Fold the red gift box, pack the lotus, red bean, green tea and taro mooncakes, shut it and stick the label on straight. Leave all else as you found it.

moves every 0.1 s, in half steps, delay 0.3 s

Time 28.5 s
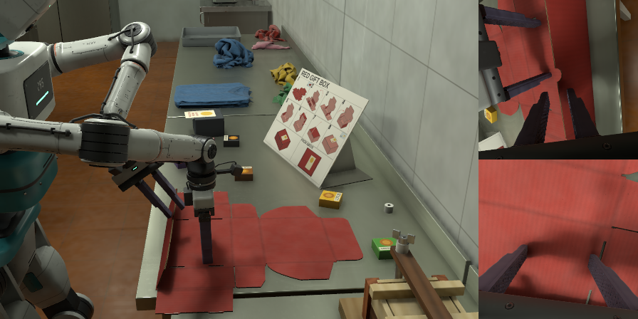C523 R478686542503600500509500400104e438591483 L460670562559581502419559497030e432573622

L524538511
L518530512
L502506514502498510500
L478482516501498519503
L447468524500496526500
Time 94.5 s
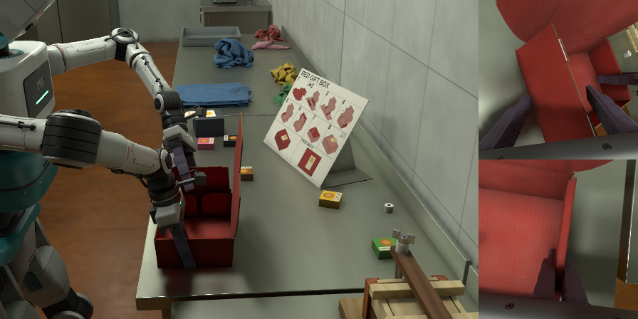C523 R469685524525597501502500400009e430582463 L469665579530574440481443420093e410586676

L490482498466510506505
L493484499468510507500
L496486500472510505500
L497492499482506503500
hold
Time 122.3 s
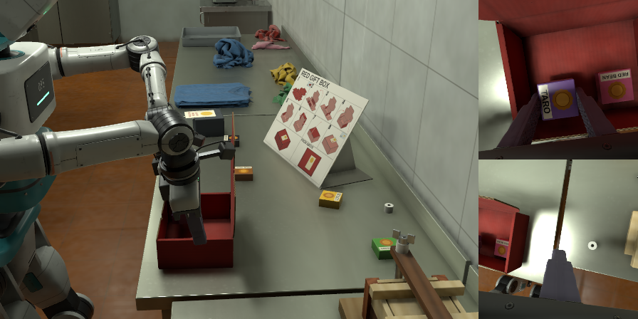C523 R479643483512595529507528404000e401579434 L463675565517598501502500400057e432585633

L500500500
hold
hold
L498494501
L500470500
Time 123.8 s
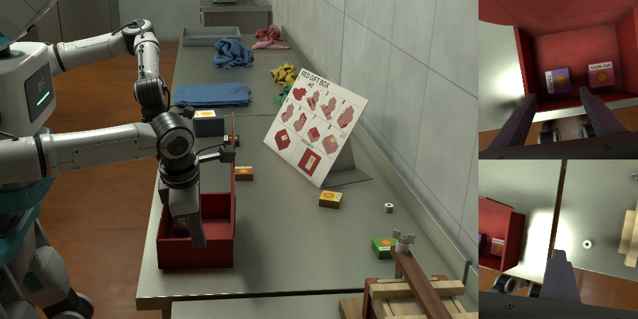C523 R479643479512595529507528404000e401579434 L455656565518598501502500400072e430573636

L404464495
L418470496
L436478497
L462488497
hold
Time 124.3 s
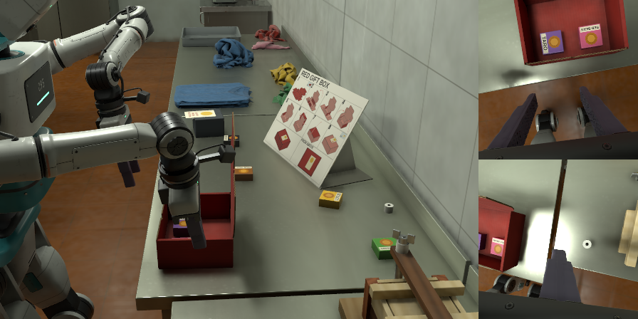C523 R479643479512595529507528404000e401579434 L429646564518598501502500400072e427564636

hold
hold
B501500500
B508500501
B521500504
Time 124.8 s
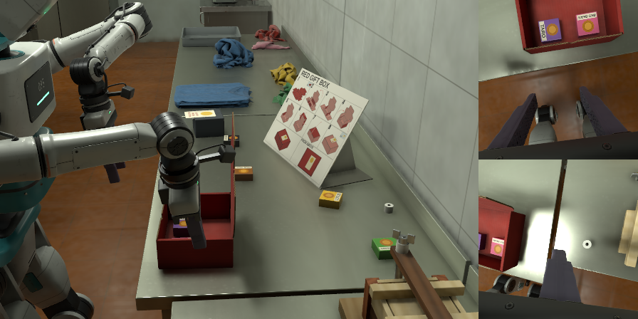C523 R479643479512595528507528404000e401579434 L423644563518598501502501400072e427561634

B535500506
R505504502498500501500 B547500508
B555501509
B558501510
B557501510
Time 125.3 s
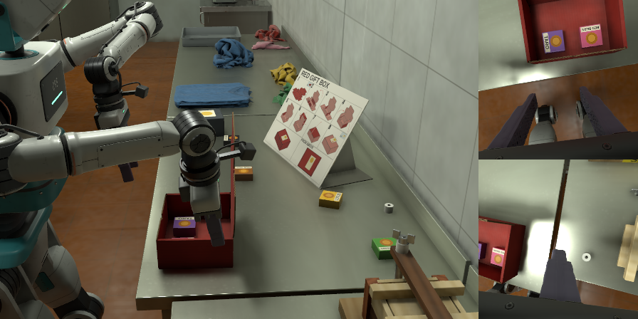C523 R491643482512595529508528404000e410580434 L433644565518598501504501400072e434561635

B551500509
B542500507
B529500505
B514500502
hold
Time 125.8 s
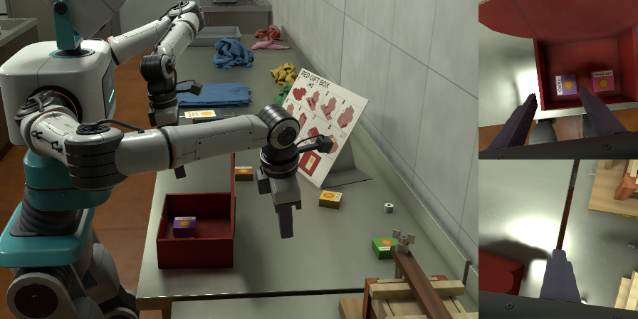C523 R524643490511595528512527404000e445579439 L464644570517599502507500400072e462561641

hold
hold
hold
hold
hold
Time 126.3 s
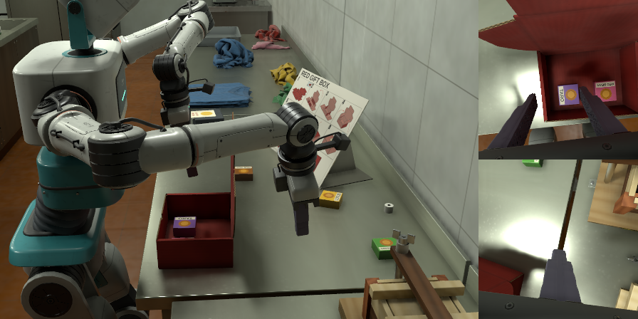C523 R530643491511595528512527405000e454579441 L469644571517598502508500400072e469561642

R503500503500500500510 L500502504
R524506520498502494509 L504508529499502498500
R548512541495502489518 L510516559499506498500
R568516558494502485500 L514524583499508498500
R582520565493504483520 L515530598500508496500
R585522568492504482500 L515530602500508496500
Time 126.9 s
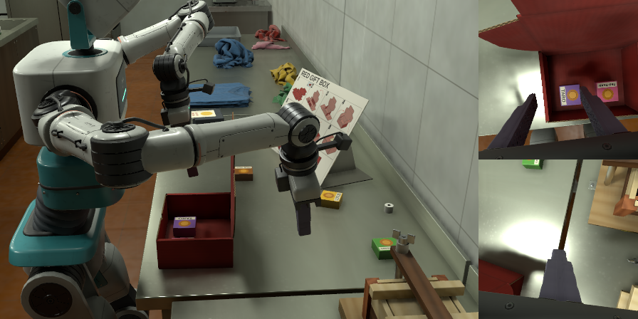C523 R531643491512595528512527404000e456579442 L469644572518598502508500400072e469562645

R586520570492504482511e560494566 L516530604500508496500e434526606
R586520570491504480500 L523530601500508496500e425526599
R586520570491504480511 L533528594500510496500e423530585
R585522568491504480500 L556522570500510496500
R588520569491504480511 L581514542500510494500
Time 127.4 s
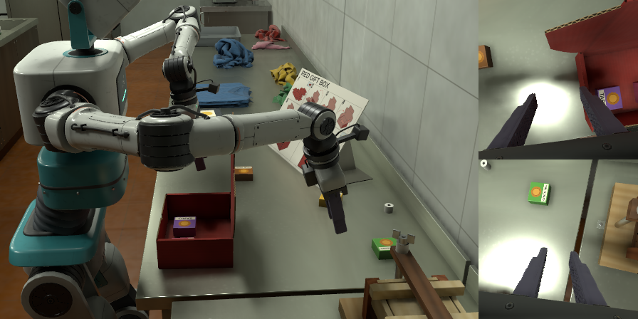C523 R554649510527594521513518402039e472578456 L473653600521598499499499400072e456569673

R588520569492504482500 L597508513501510493500
R584522566492504482508 L605502492502508495503
R574528556492504482500 L607500481500508496500e547498458
R555538542494504481507 L608500478500508494500e544498460
R531550522495504483500 L609498480500508494500e543504458
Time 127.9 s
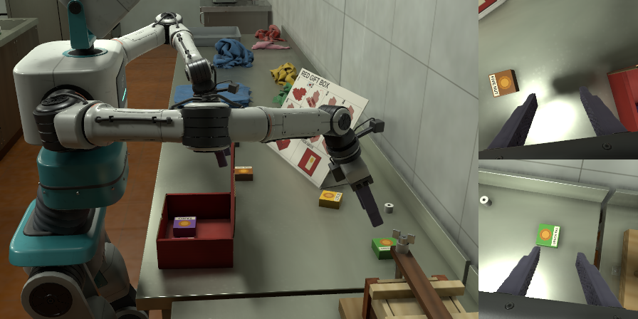C523 R575654527542590513512509401061e486582481 L488658616525597496490499400072e445576686

R513556505495504487500 L606498479498508494500e540506457
R504538500497502493500 L606498479498510494500
L608500478500510494500
R499500498 L608498478500508494500
L607500476500508494500
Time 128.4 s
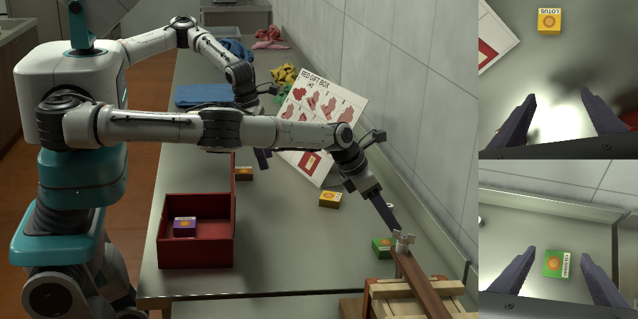C523 R589666539556583505509500400076e489591498 L521658611529596494482499402075e458577674

L608500478500508494500
L604500478500508494500e536524420
L584512482500508494500e528526427
L559526486500506494500e518530445
L533544490498506494500e507530471
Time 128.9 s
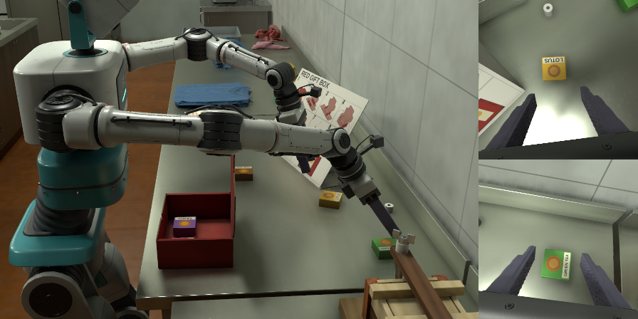C523 R589668539557582505508500400076e489592498 L550658606532594491473500404075e470583656

L513552495498506494500e501532493
L502536499
hold
hold
hold
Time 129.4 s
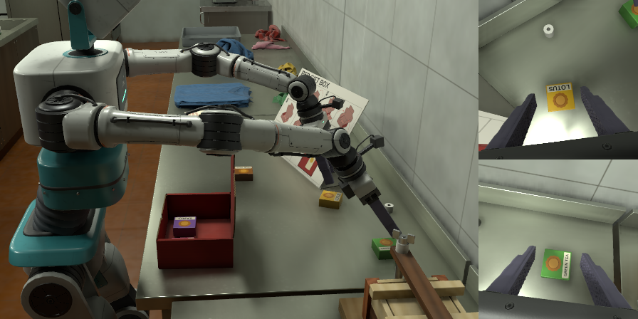C523 R589668539557582505508500400076e489591498 L564667603535593487467500406075e474592644

L502534499
L503566497
L503576497
L502562499
L500536500
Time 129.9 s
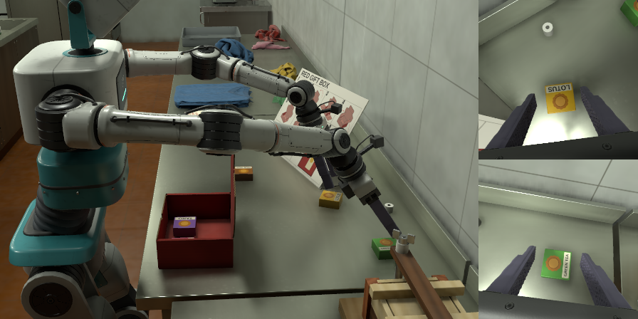C523 R589668539557582505508500400076e489591498 L564671603535593487467500406075e474594644

hold
L500500500
L500500500500500500480
hold
hold
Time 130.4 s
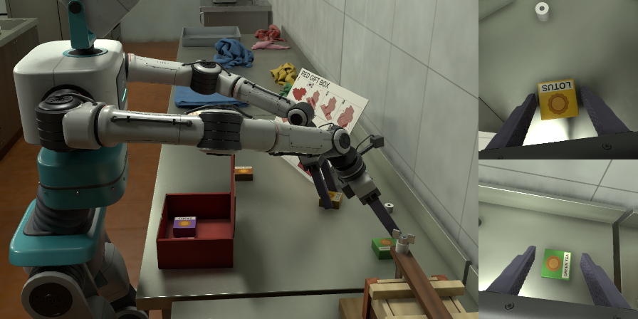C523 R589668539557582505508500400076e489591498 L565684602535593487466500406075e474602639

hold
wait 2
L500494500
L500470500500500500497
L500440500e504460516
L500414500500498500500e503448518
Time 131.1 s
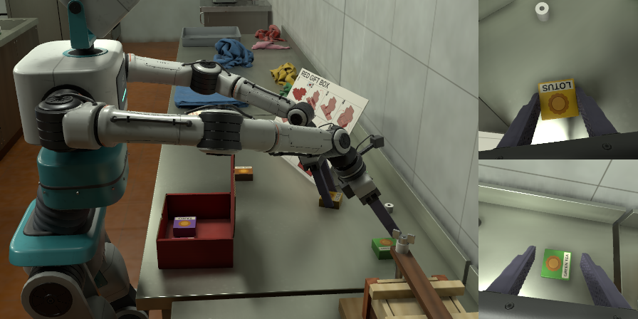C523 R589668539557582505508500400076e489591498 L565684602535593487466500406057e474602639

Re501500502 L498402501501496502500e499442518
L488408503500494500500
L473426503501494502500
L447456509500494506500
L422480516501494508500
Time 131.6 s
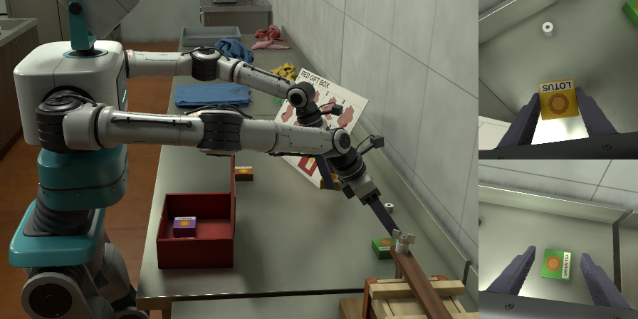C523 R589668539557582505508500400076e489592498 L565667603536593488468500405057e474592644

L404496519500492511500e470470567
L397500518500492511500e467470562
L395504518503494512500e464476559
L395504518503494512500e464486554
L395504518500492511500e465488550
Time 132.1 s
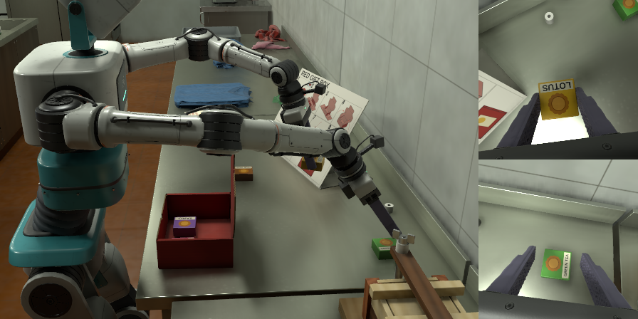C523 R589668539557582505508500400076e489591498 L548656606532594491474499403057e469581658

L393504519500492511500e463486546
L393502519502494510500e460486545
L393504519502494510500e461490541
L395502518501494508500
L395502518501494508500
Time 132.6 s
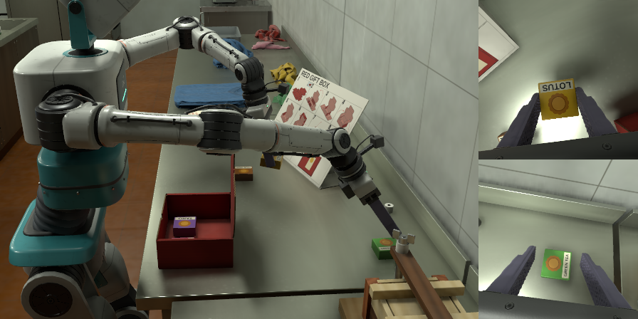C523 R589668539557582505508500400076e489591498 L519656611524597494481499402057e458576673

L396504511503492507500
L400504501502492506500
L420504475503492503500e507484491
L443504448505492502500e547480452
L472502418508494499500e579482415
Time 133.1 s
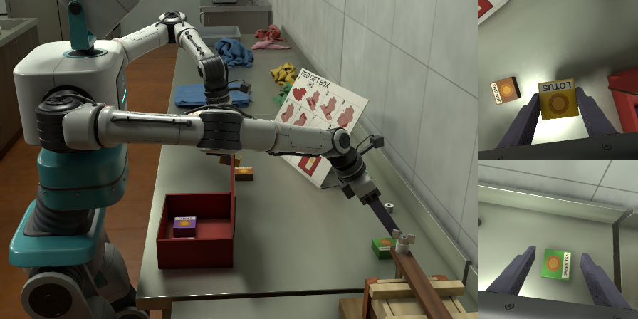C523 R589668539557582505508500400076e489591498 L490657615519598497488500401057e447574684

L495502400507494497500e589484386
L503502394504494494500e578488380
L507502393500494489500
L508502395497494484500
L506502396495494483500
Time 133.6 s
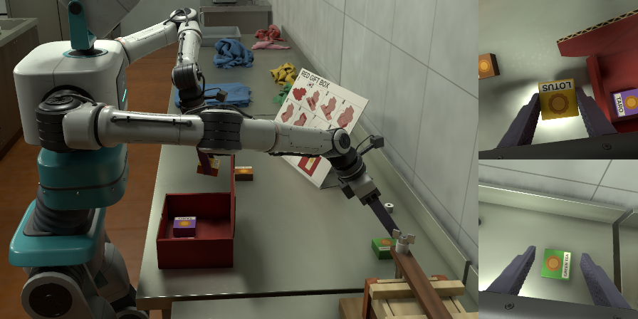C523 R589668539557582505508500400076e489591498 L478657599520598505495506400057e461570668

L505502409490494482500
L505500429489496483500e511498439
L503498462492498491500
hold
hold
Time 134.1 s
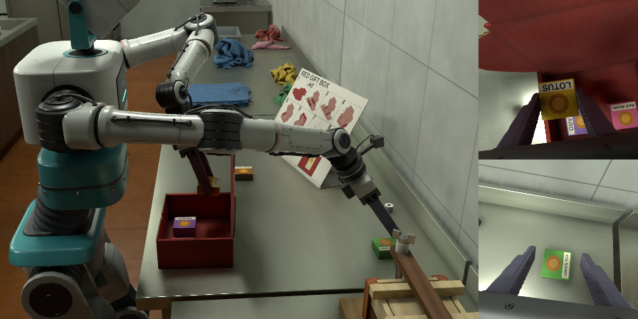C523 R589668539557582505508500400076e489591498 L479658571533594504502504400057e473570637

hold
L500500500
hold
R502518499 L500520500
R504550498500498500500 L503554501
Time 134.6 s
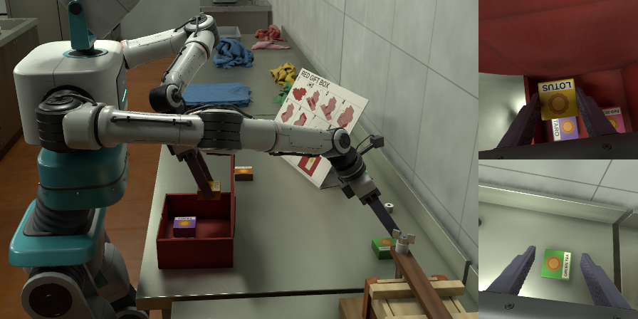C523 R589668539557582505508500400076e489591498 L480658566537593501503500400057e474570633

R504572498 L504584500
R502572499 L502600499
R500550500499498498479 L500590500e508550477
R501522502 L500562500e504532483
R499504498500500500500 L500534500499500498515e502522495
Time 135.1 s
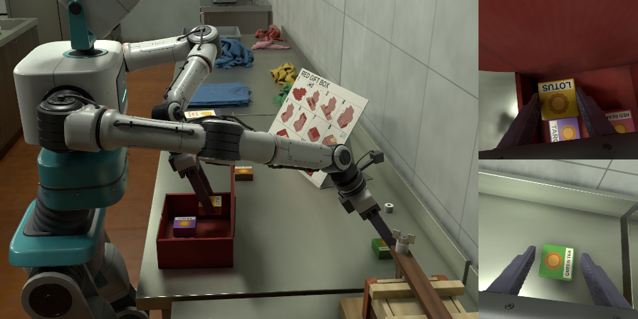C523 R590679539557582505509500400076e489598500 L480672566537593501503500400057e475577632

hold
hold
hold
hold
R502498499500500500497
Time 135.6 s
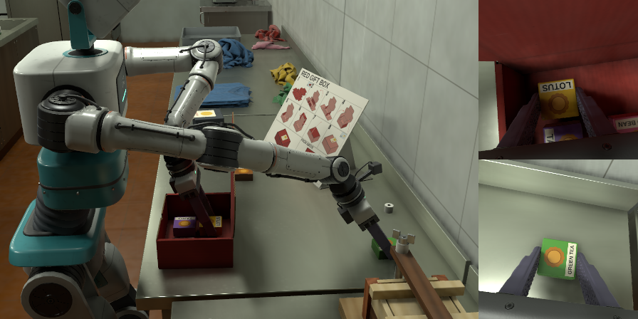C523 R590684539557582506510500401058e489602502 L480684566538593501503500400057e476586628

hold
hold
R499486503
R501460502
R501432497 L498484501
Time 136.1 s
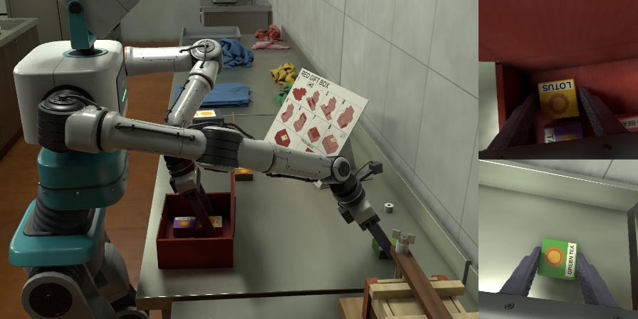C523 R590684539557582506510500401057e489602503 L480684566538593501503500400072e476586628

R499412498 L498456501
R494408496 L500426500
R487418490500498500500 L500406500e491438519
R472442475500496500500 L500396500e486432519
R453468457500492500500 L499392498e483432522
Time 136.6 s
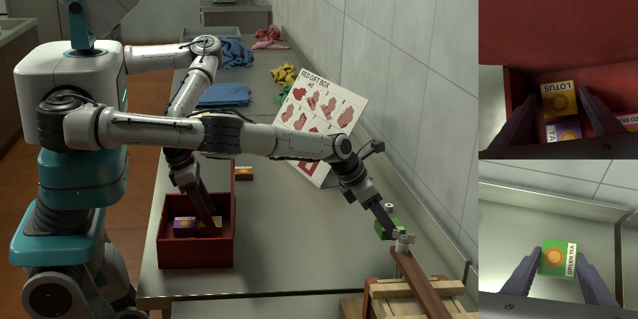C523 R590668538557582506510500401057e489593498 L480677566538593501503500400072e476583629

R438488441501490502500 L499400498
R431498434501488502500 L500418500
R425502432500486500500e452478401 L503446501
R425502432500486500500 L502476499
R425502432501486502500
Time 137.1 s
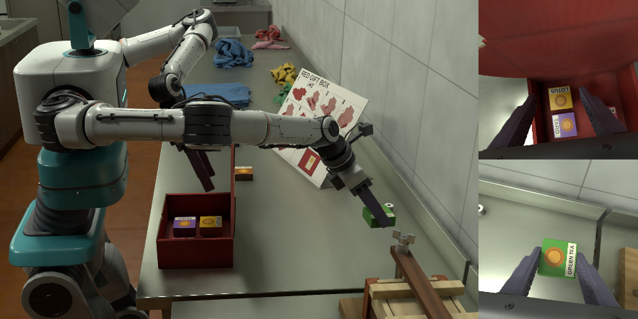C523 R578656528557582509516500401057e485581479 L480649566538593501503499400072e472566635

R425502432501486502500 L500500500
R427502431501488502500
R427502431498488501500
R432502437498488501500
R443502448501490502500
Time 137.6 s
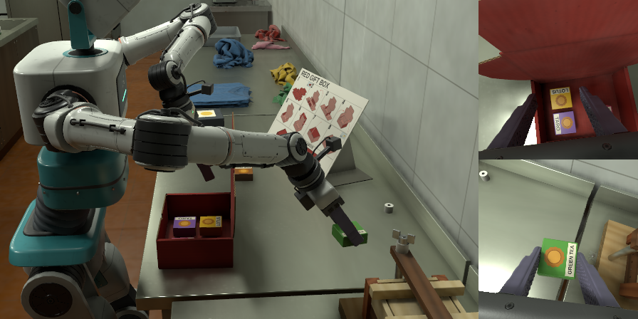C523 R560656511556582516528500404057e468578453 L480644566537593501503500400072e471563636

R463502464501494502500
hold
R497502497
hold
hold
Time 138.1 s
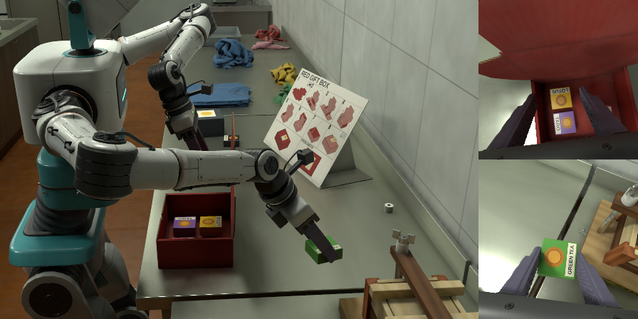C523 R543657495554582521537500407057e449582437 L480644566538593501503500400072e471563636

hold
B499500500
B492500500
B479500500
B464500501
B453500501
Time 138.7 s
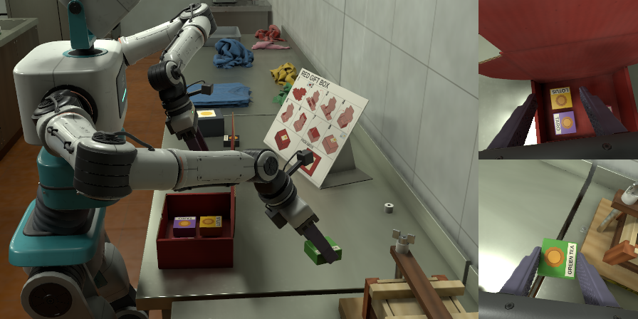C523 R543657495553582521537500407057e449582437 L480644566538593501503500400072e471563636

B446500501
B442500501
B443500501
R500498500 B449500501
B459500501
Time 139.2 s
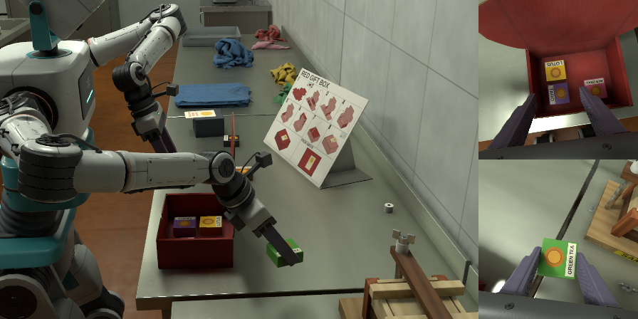C523 R520657493553582521537500407057e429582435 L457644564537593501503500400072e450563634

B472500500
B486500500
hold
hold
hold
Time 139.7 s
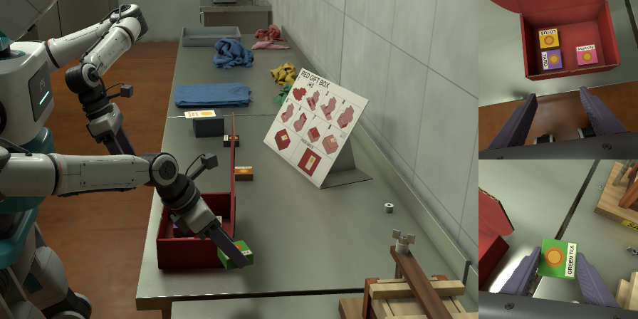C523 R497656491553582521537500407057e404582432 L433644561538592501504500400072e425563631

hold
hold
hold
R496500502 L503500503500500500492
R478500516500504500500 L517498521496500502500
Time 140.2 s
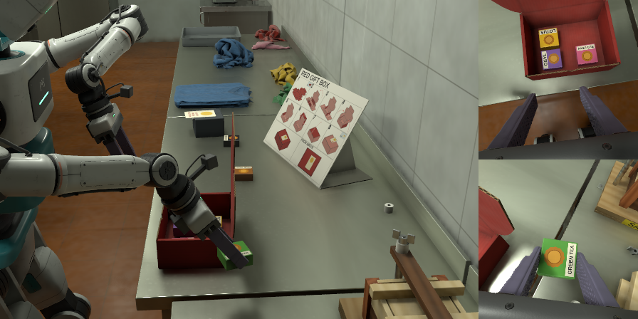C523 R497657491553582521537500407057e404582432 L434644561538593501504500400072e424563631

R459500531500510500500 L533494542493502505479
R441500546500514500500 L548492562490504507500
R434500558500516500500 L559492573488504507482
R445500575500518500500 L562490576488504507500
R466502588500518500500 L565490577491502508487
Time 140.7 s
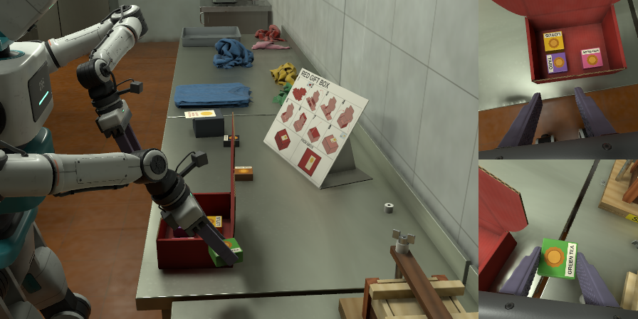C523 R491657495554582519532500405057e403583432 L439643567535594497503496400051e423564639

R486502595500518500500e590480568 L566490579491502508500
R497502597501518502500e595480586 L565490577488504507487e456520564
R502500597501516502500e588486595 L563490578488504507500
R503500594502516499500e576496598 L564490575490504507489
R504502581502514499500e559498592 L572490563488504507500
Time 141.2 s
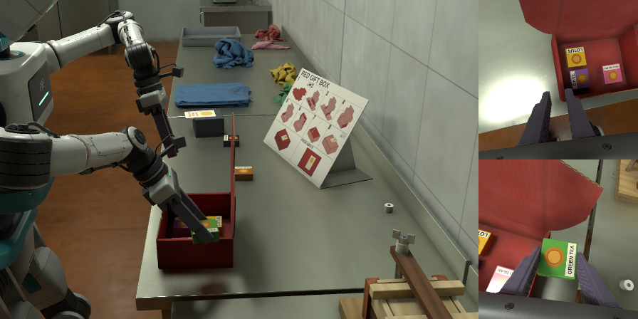C523 R480657518557582509516499401057e416580441 L457641589527595486500485401015e412572666

R502500562500510500500e540498574 L584490549488504507500
R501498534 L592490522488504507500
L594492497488504507500
R499502498503500501500 L583494485492502506500
L563496484495502504500
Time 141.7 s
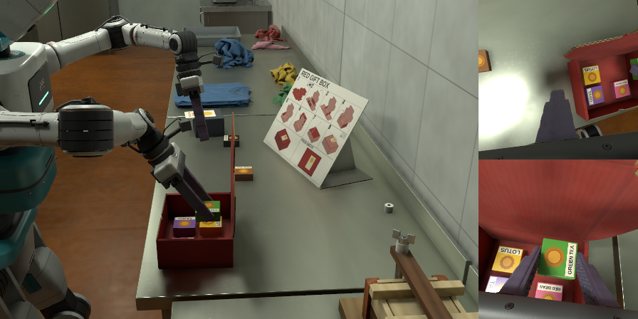C523 R481657539557582502504499400057e435578466 L475638605520595474499474403000e406577674

L535498490496500502500
R500498500
L502500499
L502498499501500497500
hold
